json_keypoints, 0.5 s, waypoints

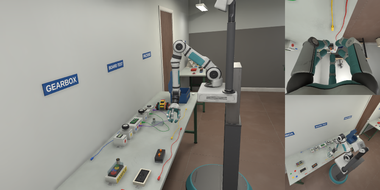R 366 198 136, 0 64 -77, -59 62 52, 36, tips 0 -26 147, 25 -8 146, 15 21 146, -16 21 147, -24 -8 147. Base. Camera -27 1761 843, 37 -89 -28, -93 -36 -8
{"arm": {"points": [366.9, 121.3, 228.6, 383.1, 180.5, 121.8, 349.8, 215.5, 150.9], "thumb": [0.0, -26.2, 146.8], "index": [25.2, -7.8, 146.2], "middle": [14.9, 21.3, 146.4], "ring": [-15.5, 21.4, 146.6], "little": [-24.3, -7.8, 146.9]}, "base": [0.0, 0.0, 0.000]}

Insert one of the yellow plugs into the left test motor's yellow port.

{"arm": {"points": [365.1, 186.9, 142.0, 381.6, 246.4, 35.3, 349.0, 281.5, 64.6], "index": [25.1, -7.7, 146.2], "middle": [15.1, 21.4, 146.8], "ring": [-15.5, 21.5, 147.0], "little": [-24.4, -7.7, 146.9]}, "base": [0.1, 0.0, 0.000]}
